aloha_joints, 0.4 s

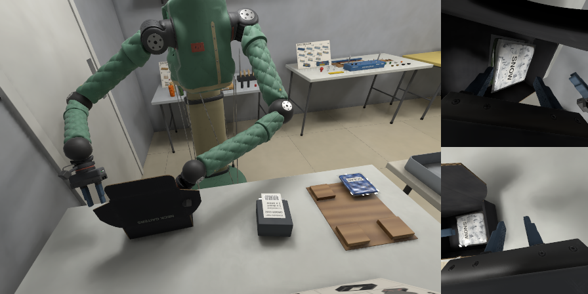R joints -15 61 5 112 52 -60 25, 640 -600 144, 50 5 -86, -9 -99 -11, 36. L joints 52 4 -82 77 77 -46 54, 682 -367 73, -8 -70 -71, -8 -70 71, 80. Torso joints 842. Base. Camera 1259 -243 709, -79 19 -58, 28 96 -8
[0.913, 0.072, -1.424, 1.338, 1.339, -0.808, 0.937, 0.72, -0.256, 1.059, 0.080, 1.950, 0.913, -1.051, 0.443, 0.33, 0.842, 0.000, 0.000, 0.000]

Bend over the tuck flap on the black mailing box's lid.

[0.916, 0.078, -1.421, 1.347, 1.339, -0.814, 0.941, 0.72, -0.256, 1.059, 0.080, 1.949, 0.914, -1.050, 0.442, 0.33, 0.842, 0.000, 0.000, 0.000]
